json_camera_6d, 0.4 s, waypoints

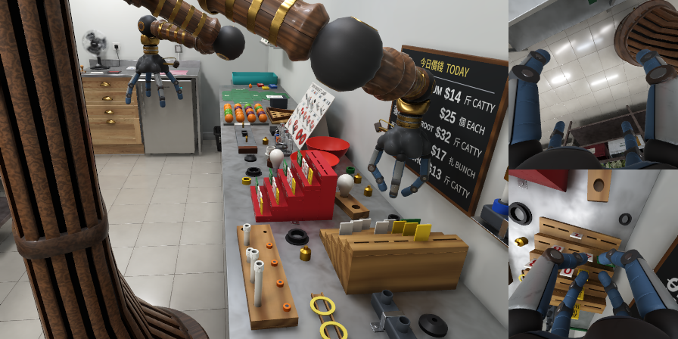R 389 51 985, -4 92 40, 91 20 -37, 36, tips 0 -28 178, 27 0 179, 0 28 179, -28 0 179. L -420 -302 1504, -2 92 39, 50 35 -79, 195, tips 0 110 179, 110 0 179, 0 -110 179, -110 0 179. Base. Camera 602, 2 -92 -39
{"right": {"position": [0.389, 0.051, 0.985], "rotation": [0.414, -0.348, 0.841, 0.910, 0.195, -0.367], "gripper": 0.036, "thumb": [0.000, -0.028, 0.178], "index": [0.027, 0.000, 0.179], "middle": [0.000, 0.028, 0.179], "ring": [-0.028, 0.000, 0.179]}, "left": {"position": [-0.420, -0.302, 1.504], "rotation": [0.868, -0.177, 0.463, 0.495, 0.354, -0.793], "gripper": 0.195, "thumb": [0.000, 0.110, 0.179], "index": [0.110, 0.000, 0.179], "middle": [0.000, -0.110, 0.179], "ring": [-0.110, 0.000, 0.179]}, "base": [0.000, 0.000, 0.000]}

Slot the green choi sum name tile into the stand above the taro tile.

{"right": {"position": [0.432, 0.098, 0.976], "rotation": [0.639, -0.288, 0.713, 0.769, 0.265, -0.582], "gripper": 0.036, "thumb": [0.000, -0.029, 0.178], "index": [0.027, 0.000, 0.179], "middle": [0.000, 0.028, 0.179], "ring": [-0.028, 0.000, 0.179]}, "left": {"position": [-0.420, -0.302, 1.504], "rotation": [0.868, -0.178, 0.463, 0.495, 0.353, -0.794], "gripper": 0.195, "thumb": [0.000, 0.110, 0.179], "index": [0.110, 0.000, 0.179], "middle": [0.000, -0.110, 0.179], "ring": [-0.110, 0.000, 0.179]}, "base": [0.000, 0.000, 0.000]}
